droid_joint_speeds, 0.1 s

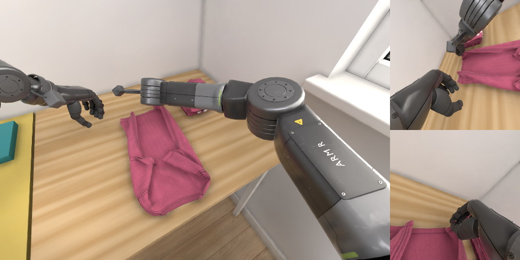R joints 101 2 -105 60 -138 58 -92, 731 29 54, 31 4 -95, 95 -12 30, 0, tips 15 47 121, 22 56 125, 4 55 124, -13 50 122, -27 52 109. L joints 77 48 -51 97 72 -74 7, 590 212 113, 4 -2 -100, -83 56 -4, 25, tips 15 -26 124, 21 -67 125, 4 -67 125, -12 -68 121, -28 -69 110. Torso joints 179. Base. Camera 164 -14 480, 67 -15 -73, -18 -98 3

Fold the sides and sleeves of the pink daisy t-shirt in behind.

[-0.07, -0.25, 0.00, -0.24, -0.09, 0.28, 0.17, 1.00, 0.000, 0.000, 0.000, 0.000, 0.000, 0.000, 0.000, 0.000, 0.000, 0.000, 0.000, 0.000, 0.000, 0.000, 0.000, 0.01, 0.00, 0.00, 0.00, 0.00, -0.01, 0.00, 0.73, 0.000, 0.000, 0.000, 0.000, 0.000, 0.000, 0.000, 0.000, 0.000, 0.000, 0.000, 0.000, 0.000, 0.000, 0.000, -0.002, 0.000, 0.000, 0.00]
